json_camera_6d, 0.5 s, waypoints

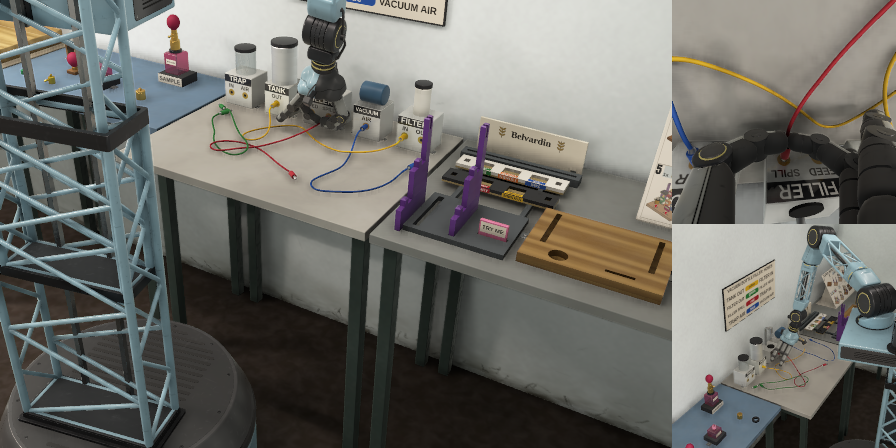R -36 -261 1966, -3 67 74, -89 -35 27, 0, tips 0 -7 158, 30 105 172, 0 13 160, -30 94 177. Camera 830, 3 -86 -52
{"arm": {"position": [-0.036, -0.261, 1.966], "rotation": [-0.446, 0.656, -0.609, -0.894, -0.353, 0.275], "gripper": 0.000, "thumb": [0.000, -0.007, 0.158], "index": [0.030, 0.105, 0.172], "middle": [0.000, 0.013, 0.160], "ring": [-0.030, 0.094, 0.177]}}

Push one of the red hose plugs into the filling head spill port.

{"arm": {"position": [-0.033, -0.264, 1.972], "rotation": [-0.455, 0.662, -0.596, -0.890, -0.360, 0.279], "gripper": 0.000, "thumb": [0.000, 0.009, 0.146], "index": [0.030, 0.107, 0.171], "middle": [0.000, -0.013, 0.142], "ring": [-0.030, 0.095, 0.177]}}
